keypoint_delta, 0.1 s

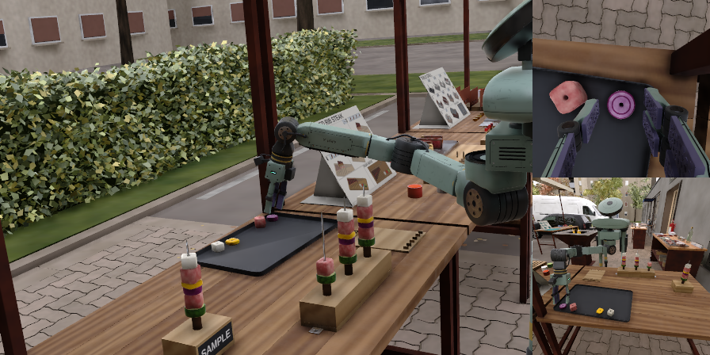R -31 563 1887, -26 96 13, 44 0 90, 48. Base. Camera 1437, -2 24 97, 100 9 0

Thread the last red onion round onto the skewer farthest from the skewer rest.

R500519499500500500500500500 B500500500
